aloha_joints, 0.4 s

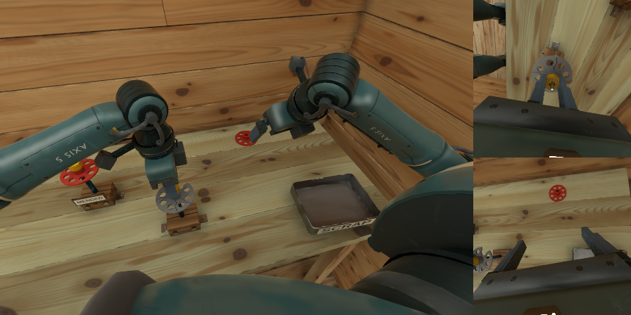R joints 28 57 -16 135 -130 99 45, 432 -290 1032, 56 -2 -83, -1 -100 1, 110. L joints 75 10 -77 92 -105 100 161, 426 -27 964, 1 -1 -100, 99 -14 1, 24. Torso joints 425. Base. Head -25 46. Camera 103 -34 1354, 64 -30 -71, -42 -91 0
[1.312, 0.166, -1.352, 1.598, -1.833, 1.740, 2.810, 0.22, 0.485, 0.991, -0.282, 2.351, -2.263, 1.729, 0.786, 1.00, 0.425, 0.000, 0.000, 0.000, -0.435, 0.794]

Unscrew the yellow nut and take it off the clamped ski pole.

[1.310, 0.169, -1.353, 1.603, -1.834, 1.739, 2.814, 0.33, 0.486, 0.991, -0.282, 2.351, -2.263, 1.730, 0.786, 1.00, 0.424, 0.000, 0.000, 0.001, -0.435, 0.794]
